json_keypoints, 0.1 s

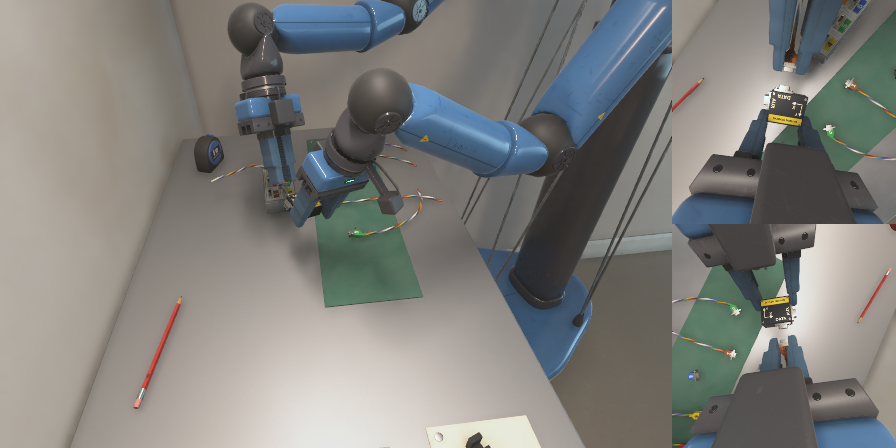R 681 129 122, 0 48 -88, 89 40 21, 13. L 650 202 93, 34 -33 -88, -91 -36 -22, 44. Camera 751 702 491, -20 -74 -64, -96 29 -3
{"right": {"points": [681.2, 71.6, 227.3, 665.8, 122.1, 118.2, 695.6, 135.4, 125.2]}, "left": {"points": [609.6, 240.9, 198.9, 621.4, 190.1, 86.2, 679.5, 213.5, 100.0]}}

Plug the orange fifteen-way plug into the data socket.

{"right": {"points": [679.7, 78.7, 226.0, 669.1, 131.2, 118.1, 687.3, 139.6, 122.4]}, "left": {"points": [609.5, 241.2, 199.0, 625.8, 192.2, 87.4, 674.9, 211.9, 99.0]}}
